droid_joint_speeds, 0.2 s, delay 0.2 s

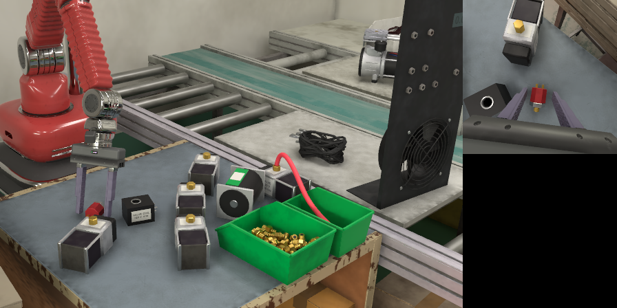R joints 12 36 106 -29 28 69, 606 -190 22, 19 -27 -94, -84 -55 -1, 65. Camera 1886 -933 838, -66 63 -41, 68 73 3

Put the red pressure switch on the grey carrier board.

[0.00, 0.00, -0.01, 0.01, 0.01, -0.01, 0.81]
